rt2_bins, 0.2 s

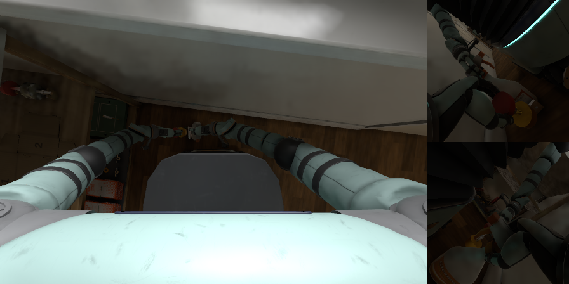R 329 80 226, 7 31 -95, -4 95 31, 25, tips 13 19 104, 16 56 105, 3 57 104. L 323 202 184, 9 -21 -97, -2 98 -21, 44, tips 13 -11 104, 18 -68 105, 4 -67 105. Base. Head 0 62. Camera 284 1 1036, -1 0 -100, 0 -100 0

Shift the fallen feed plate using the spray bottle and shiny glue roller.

0 128 127 127 130 128 129 223 128 128 128 128 128 128 128 128 128 128 124 127 126 129 128 164 128 128 128 128 128 128 128 128 128 128 128 128 128 128
